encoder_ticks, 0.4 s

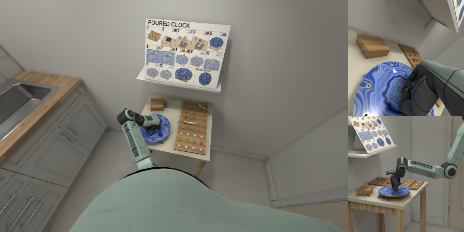R joints -10 18 91 -41 -104 78, 615 -39 42, 2 -5 -100, 17 -98 5, 5, tips 23 38 128, 24 71 130, 8 53 81, -13 50 72. Torso joints 710. Base. Head -17 53. Camera 101 -21 822, 58 -18 -80, -30 -96 0
1931,2256,3080,1577,862,2937,5,23,38,128,24,71,130,8,53,81,-13,50,72,710,0,0,2048,1853,2648

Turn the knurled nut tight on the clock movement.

1930,2312,2995,1574,776,3072,0,23,41,127,25,68,129,8,53,81,-13,49,72,709,0,0,2048,1853,2648
